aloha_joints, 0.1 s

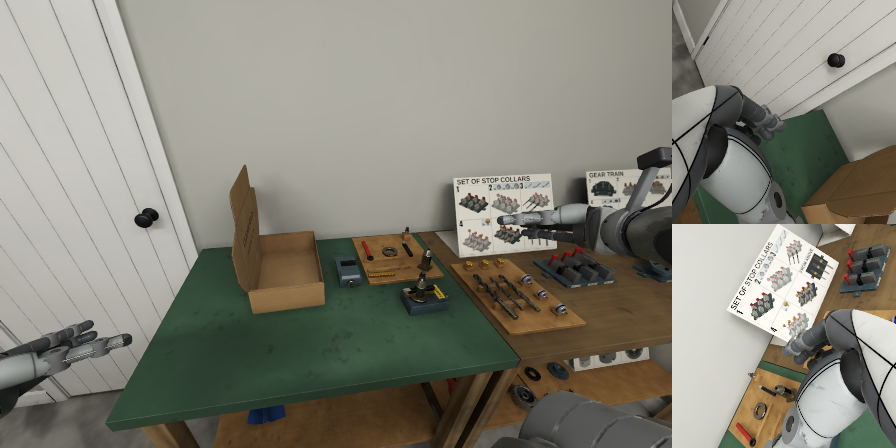R joints -41 52 93 135 -107 87 -63, 276 -580 352, 94 9 -34, -3 -95 -32, 104, tips 9 -10 133, 25 112 135, 7 113 135, -11 113 131. L joints 35 42 -9 142 -137 90 -48, 519 90 258, 43 -86 -29, -77 -51 37, 104, tips 9 10 133, 25 -112 135, 6 -113 135, -11 -113 131. Torso joints 707. Base. Camera 127 -52 573, 72 -50 -48, -57 -82 0
[0.617, 0.740, -0.150, 2.479, -2.396, 1.567, -0.837, 1.00, 0.009, 0.010, 0.133, 0.025, -0.112, 0.135, 0.006, -0.113, 0.135, -0.011, -0.113, 0.131, -0.715, 0.899, 1.631, 2.362, -1.861, 1.513, -1.103, 1.00, 0.009, -0.010, 0.133, 0.025, 0.112, 0.135, 0.007, 0.113, 0.135, -0.011, 0.113, 0.131, 0.707, 0.000, 0.000, 0.000]

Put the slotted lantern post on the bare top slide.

[0.617, 0.740, -0.150, 2.477, -2.398, 1.565, -0.837, 1.00, 0.009, 0.010, 0.133, 0.025, -0.112, 0.135, 0.006, -0.113, 0.135, -0.011, -0.113, 0.131, -0.714, 0.901, 1.629, 2.362, -1.862, 1.513, -1.101, 1.00, 0.009, -0.010, 0.133, 0.025, 0.112, 0.135, 0.007, 0.113, 0.135, -0.011, 0.113, 0.131, 0.707, -0.021, -0.052, 0.033]
